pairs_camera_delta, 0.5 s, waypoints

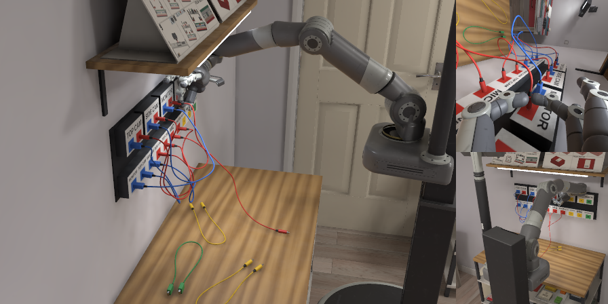R -160 -164 1814, -36 72 -59, -6 -65 -76, 3, tips 0 -18 158, 30 95 176, 0 8 161, -30 95 176. Base. Camera 1852, 1 -91 -42

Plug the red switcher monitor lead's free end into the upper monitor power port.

position x=-10 y=-3 z=+4 rotation rx=+0.0 ry=+0.6 rz=+1.0 grip=-3 thumb thumb_x=+0 thumb_y=+18 thumb_z=-11 index index_x=+0 index_y=+0 index_z=+0 middle middle_x=+0 middle_y=-30 middle_z=-25 ring ring_x=+0 ring_y=+0 ring_z=+0 | base forward=+0 left=+0 turn_left=+0.0
